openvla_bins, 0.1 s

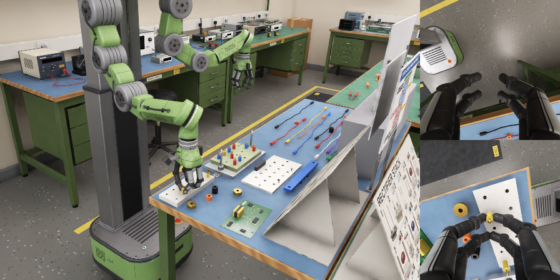R -72 153 1150, -3 90 43, -63 -35 69, 7, tips 19 -12 145, 18 11 145, -18 6 143, -18 -6 143. L 173 -293 1910, -3 90 43, 83 -21 51, 30, tips 18 23 146, 18 -23 147, -18 -23 147, -18 23 147. Base. Camera 1472, 3 -90 -43

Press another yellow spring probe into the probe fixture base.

129 121 125 129 129 128 0 128 128 128 128 128 128 128 128 128 128 128 128 128 128 128 128 128 128 61 128 128 128 128 128 128 128 128 128 128 128 128 128 128 128
